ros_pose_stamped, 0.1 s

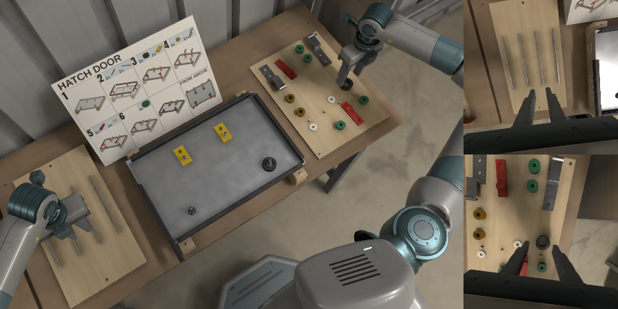R 541 -535 59, 0 0 -100, 0 -100 0, 58. L 518 369 137, 0 0 -100, 0 -100 0, 26. Base. Camera 139 155 1169, 31 -20 -93, -53 -85 0
right_pose: {position: {x: 0.5410, y: -0.5347, z: 0.0585}, orientation: {x: -1.000, y: 0.000, z: 0.001, w: 0.002}}
right_gripper: {position: 0.0578}
left_pose: {position: {x: 0.5183, y: 0.3689, z: 0.1370}, orientation: {x: 1.000, y: 0.001, z: 0.002, w: 0.001}}
left_gripper: {position: 0.0258}
base: {forward: 0.0000, left: 0.0000, turn_left: 0.000}

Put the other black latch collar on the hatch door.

right_pose: {position: {x: 0.5408, y: -0.5428, z: 0.0493}, orientation: {x: -1.000, y: 0.000, z: 0.000, w: -0.001}}
left_pose: {position: {x: 0.5183, y: 0.3692, z: 0.1368}, orientation: {x: 1.000, y: 0.001, z: 0.001, w: 0.001}}
base: {forward: 0.0000, left: -0.0001, turn_left: 0.000}
